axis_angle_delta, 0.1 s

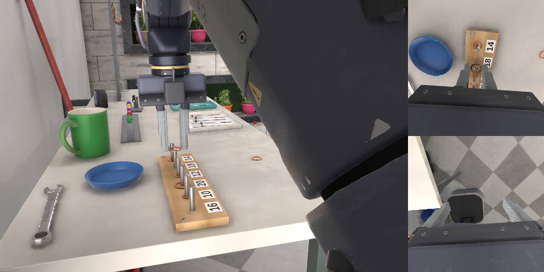R 476 -172 978, 0 0 -100, 0 -100 0, 110. L 591 258 858, 0 0 -100, 0 -100 0, 23. Camera 44 326 1030, 94 -21 -28, -22 -97 -2

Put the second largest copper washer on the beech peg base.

right position: 0.0 0.0 0.0
left position: 0.0 0.0 -1.7; rotation: 0.10 -0.99 -0.10 0.1; gripper: 1.9
